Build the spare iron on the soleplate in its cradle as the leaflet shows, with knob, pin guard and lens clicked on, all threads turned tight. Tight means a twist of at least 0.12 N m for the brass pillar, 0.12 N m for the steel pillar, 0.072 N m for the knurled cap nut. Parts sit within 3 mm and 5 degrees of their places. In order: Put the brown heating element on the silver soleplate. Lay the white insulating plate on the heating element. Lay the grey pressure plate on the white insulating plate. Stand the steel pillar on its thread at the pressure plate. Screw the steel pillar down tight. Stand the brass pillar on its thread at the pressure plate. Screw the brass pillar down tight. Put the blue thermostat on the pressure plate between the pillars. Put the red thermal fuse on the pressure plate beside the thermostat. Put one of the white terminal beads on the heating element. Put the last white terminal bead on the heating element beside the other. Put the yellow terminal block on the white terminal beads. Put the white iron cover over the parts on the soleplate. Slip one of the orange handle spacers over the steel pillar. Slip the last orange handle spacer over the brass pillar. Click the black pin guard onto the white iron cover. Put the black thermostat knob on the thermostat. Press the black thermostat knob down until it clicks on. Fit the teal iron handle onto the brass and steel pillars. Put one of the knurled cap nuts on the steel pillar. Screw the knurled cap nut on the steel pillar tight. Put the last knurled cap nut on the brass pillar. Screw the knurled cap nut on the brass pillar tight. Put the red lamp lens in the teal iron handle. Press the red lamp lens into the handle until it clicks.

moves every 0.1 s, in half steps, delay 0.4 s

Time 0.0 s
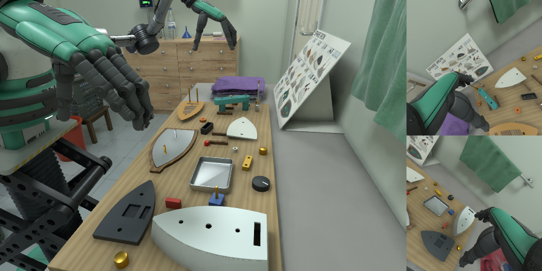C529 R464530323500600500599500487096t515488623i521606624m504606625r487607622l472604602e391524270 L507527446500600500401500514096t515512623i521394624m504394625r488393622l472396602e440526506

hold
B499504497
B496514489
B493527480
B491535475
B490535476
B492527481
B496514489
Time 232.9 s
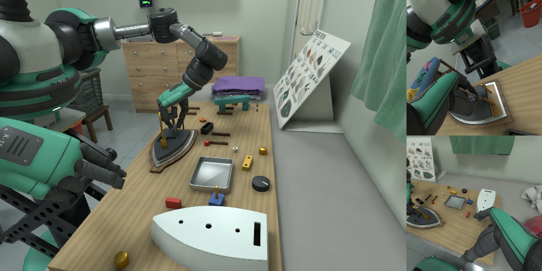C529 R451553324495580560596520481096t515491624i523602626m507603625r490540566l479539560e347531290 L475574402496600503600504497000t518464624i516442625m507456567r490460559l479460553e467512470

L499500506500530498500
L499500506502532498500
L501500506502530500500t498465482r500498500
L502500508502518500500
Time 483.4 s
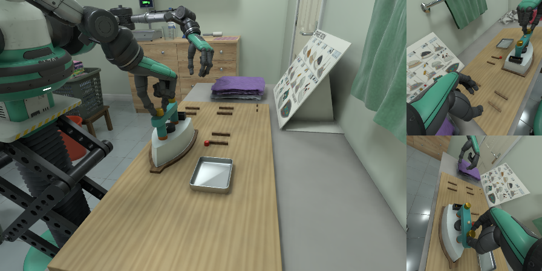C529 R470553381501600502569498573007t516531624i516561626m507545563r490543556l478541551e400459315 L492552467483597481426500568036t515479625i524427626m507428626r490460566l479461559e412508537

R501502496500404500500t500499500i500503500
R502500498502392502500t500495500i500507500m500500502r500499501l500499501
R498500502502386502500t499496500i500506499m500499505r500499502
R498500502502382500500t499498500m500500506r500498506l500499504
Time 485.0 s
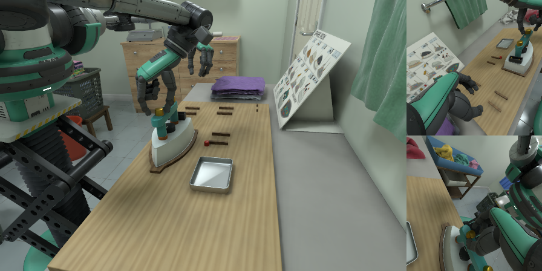C529 R469553382495600500412496453017t515525624i515570626m506544574r490540565l478539559e434490339 L492552467483597481426500568036t515479625i524427626m507428626r490460566l479461559e412508537

R500498498500384498500
R500498500502384498500
R500498500502384498500
R500498500500384498500
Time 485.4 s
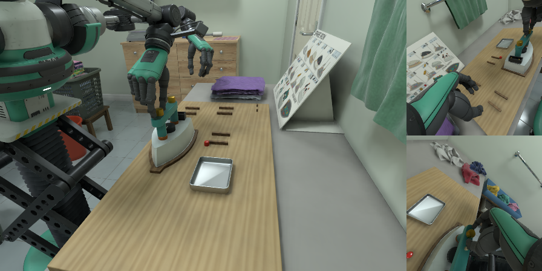C529 R469553381498600497468497405017t515525624i515570626m506544574r490540566l478539559e432480342 L492552467483597480426500568036t515479625i524427626m507428626r490460566l479461559e412508537

R500498500500384498500
R500496502500384500500
R500496502502384500500
R502498500502390500500
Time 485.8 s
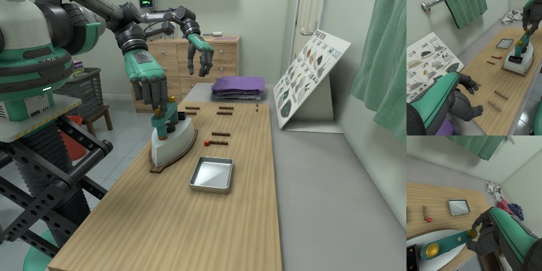C529 R470553381501600498561498421017t515525624i515570626m506544574r490540566l478539559e425474331 L492552467483596480426500568036t515479625i524427626m507428626r490460566l479461559e412508537

R502500498502398498500e436528434
R502500500502422498500
R504496499502460500500
hold
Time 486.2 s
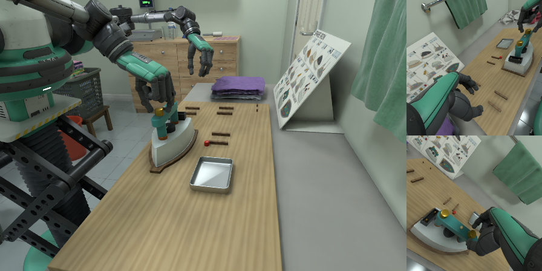C529 R470552382502600499599498485017t515525624i515570626m506544574r490540566l478539559e412476311 L492552467483597480426500568036t515479625i524427626m507428626r490460566l479461559e412508537

R502500500502500500500
hold
hold
R497502497t500504501i500495500
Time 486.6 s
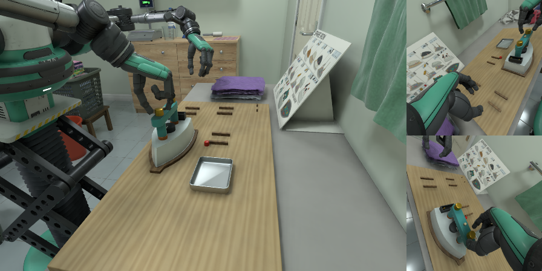C529 R470552382502600501592498540017t515525624i515570626m506544574r490540566l478539559e403480302 L492552467483597480426500568036t515479625i524427626m507428626r490460566l479461559e412508537

R497504495
R497504497t500504500i500494500
Rt500506500i500494500
Rt499506500i500494500
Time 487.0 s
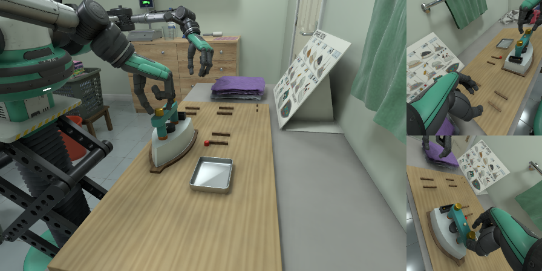C529 R470552382503600501592497540016t515525624i515570626m506544574r490540566l478539559e403481302 L492552467483597480426500568036t515479625i524427626m507428626r490460566l479461559e412508537

R500498500500504502500i500499500
R500498500500526502500t500504498i501494498
R500500500498554500500t501511496i502487496m500500497r500500498l501500498
R500500500498584500500t502517494i503480493r500500497
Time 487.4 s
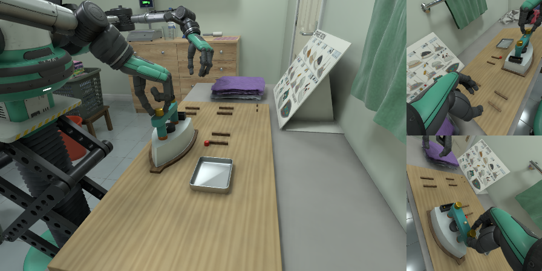C529 R469553382503600502592497540008t515530625i515564626m506544574r490540566l478539559e402481301 L492552467483597480426500568036t515479625i524427626m507428626r490460566l479461559e412508537

R500500500500606500500t502518494i503480493m500500497l501500497e566466573
R500500500500616500500t502518494i503480493m500500497r500500497
R500500498498616500500m500500497r500500497l500500498
R500500498498616502500t502519493m500500497l500500498
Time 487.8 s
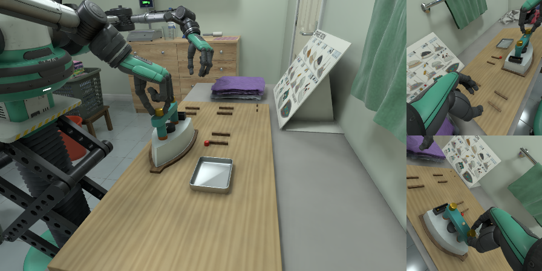C529 R469553381502600500599498513006t515532624i516562626m506544573r490540565l479539558e405480304 L492552467483597481426500568036t515479625i524427626m507428626r490460566l479461559e412508537

R500500498498618502500i502482493m500500497r500500497l500500498
R500500498498618502500e547516580
R498500498498616502500m500500497r500501497l500501498
R497500497498616502500e527516557
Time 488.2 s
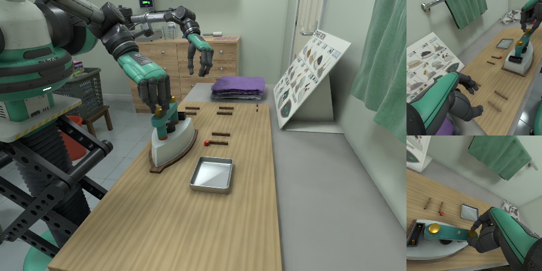C529 R470553381502600498576498435006t515532624i516560625m506544569r490540561l479539556e419475321 L492552467483597481426500568036t515479625i524427626m507428626r490460566l479461559e412508537

R497500497498616500500i503483494m500500497l500501498e521514549
R498500498498616500500
R500500498498616502500t503520494i503484494m500501498r499501499l500501499e513530511
R499500496500616502500
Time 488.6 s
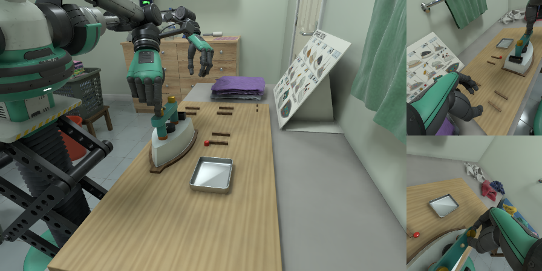C529 R470553381499600497499497400006t515531624i516560625m506544566r490540558l479540553e430479337 L492552467483597480426500568036t515479625i524427626m507428626r490460566l479461559e412508537

R499500496500616500500
R499500496500618500500r500501499l500501499
R499500496500618500500e482508438
R497500497500616500500
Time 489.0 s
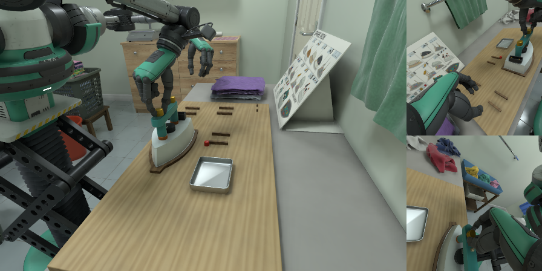C529 R470553381496600497423495436006t515531624i516560625m506545563r490541557l478541552e434483344 L492552467483597480426500568036t515479625i524427626m507428626r490460566l479461559e412508537

R497500497500616500500
R497500497500618500500
R497498497500618500500
R497498497500618498500t505520493r500501500
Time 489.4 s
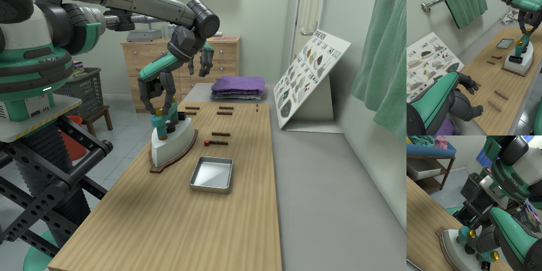C529 R470553381495600500402496518007t514531624i516560625m506545563r490542556l478542551e432487336 L492552467483597480426500568036t515479625i524427626m507428626r490460566l479461559e412508537

R498498498502618498500
R498498498502618498500t512520494e416448447
R496498499502614498500t516519494
R496498499502588498500
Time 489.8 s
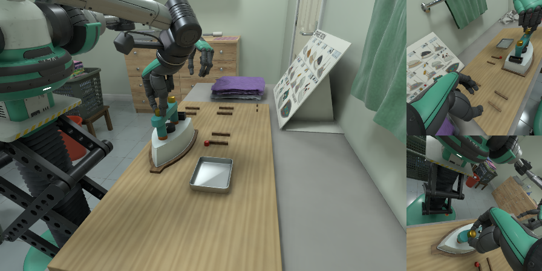C529 R469553382496600502450497586006t511531624i516560625m506545563r490542556l478542551e423485318 L492552467483596480426500568036t515479625i524427626m507428626r490460566l479461559e412508537

R497496503502560498500
R497496505500546498500
R495494503500544498500e481444535
R495494505500542498500t505519494e483462524
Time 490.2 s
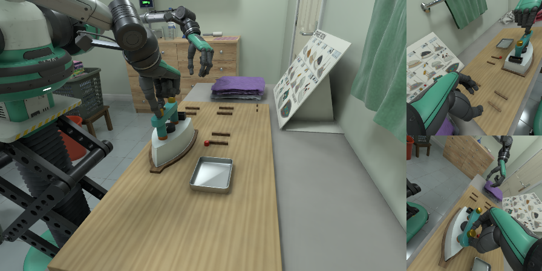C529 R470553381499600503530498595006t513532624i516561626m506545563r490543556l478542551e407474308 L492552467483597480426500568036t515479625i524427626m507428626r490460566l479461559e412508537

R495492507500528498500e488480511
hold
R495494507502502498500
Rt503520493
